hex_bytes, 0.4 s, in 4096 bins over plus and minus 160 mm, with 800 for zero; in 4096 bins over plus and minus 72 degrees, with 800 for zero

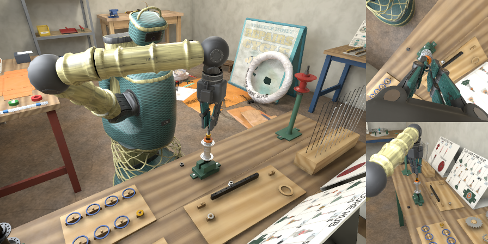R 92 400 657, 1 100 -1, 88 -2 -47, 13. Base. Camera 622, 0 52 85, 100 0 0

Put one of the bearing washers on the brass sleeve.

7EA801874800800800EEA800800800
